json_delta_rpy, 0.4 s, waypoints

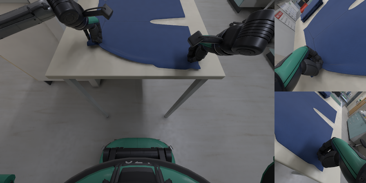R 475 -215 15, 0 0 -100, 100 0 0, 0, tips 14 51 119, 20 58 124, 4 57 123, -12 58 122, -28 59 110. L 579 167 16, 0 1 -100, -100 0 0, 0, tips 16 -53 118, 19 -60 124, 4 -56 122, -12 -58 121, -28 -60 109. Base. Head 0 50. Camera 174 0 355, 44 0 -90, 0 -100 0

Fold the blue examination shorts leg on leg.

{"right": {"position": {"x": 1.4, "y": -1.1, "z": -2.8}, "rotation": {"roll": -0.1, "pitch": 0.3, "yaw": -0.1}, "thumb": {"thumb_x": 0.0, "thumb_y": -4.3, "thumb_z": 5.3}, "index": {"index_x": 0.6, "index_y": -3.9, "index_z": 1.6}, "middle": {"middle_x": 0.1, "middle_y": -5.1, "middle_z": 2.3}, "ring": {"ring_x": 0.0, "ring_y": -8.4, "ring_z": 0.1}, "little": {"little_x": 0.6, "little_y": -9.6, "little_z": -0.9}}, "left": {"position": {"x": 2.1, "y": 0.7, "z": -1.7}, "rotation": {"roll": 0.1, "pitch": 0.1, "yaw": 0.1}, "thumb": {"thumb_x": 4.4, "thumb_y": -22.2, "thumb_z": -14.0}, "index": {"index_x": 0.8, "index_y": 20.8, "index_z": -7.9}, "middle": {"middle_x": 0.1, "middle_y": 5.9, "middle_z": -2.1}, "ring": {"ring_x": 0.0, "ring_y": 2.3, "ring_z": 0.0}, "little": {"little_x": 0.0, "little_y": 3.0, "little_z": 0.0}}, "head": {"pan": 0.0, "tilt": -0.1}}
